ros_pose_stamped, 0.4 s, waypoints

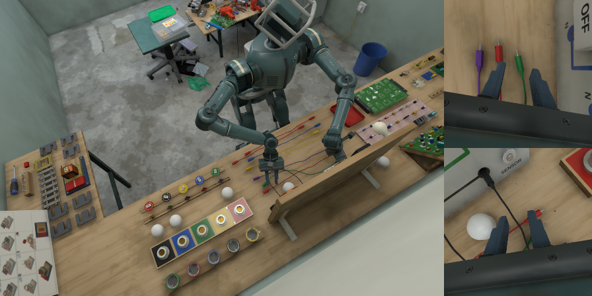R 540 -315 83, 60 -24 -77, -38 -92 -1, 30. L 577 59 69, 11 47 -88, 97 -24 0, 38. Base. Camera 805 -635 1145, -45 16 -88, 46 88 -8
right_pose: {position: {x: 0.5398, y: -0.3146, z: 0.0828}, orientation: {x: 0.922, y: -0.183, z: 0.335, w: 0.064}}
right_gripper: {position: 0.0299}
left_pose: {position: {x: 0.5772, y: 0.0594, z: 0.0686}, orientation: {x: -0.764, y: -0.595, z: -0.194, w: 0.153}}
left_gripper: {position: 0.0379}
base: {forward: 0.0000, left: 0.0000, turn_left: 0.000}

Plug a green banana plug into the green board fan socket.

right_pose: {position: {x: 0.5398, y: -0.3143, z: 0.0829}, orientation: {x: 0.922, y: -0.183, z: 0.335, w: 0.064}}
left_pose: {position: {x: 0.5882, y: 0.0749, z: 0.0397}, orientation: {x: -0.765, y: -0.616, z: -0.147, w: 0.118}}
base: {forward: 0.0000, left: -0.0002, turn_left: 0.000}
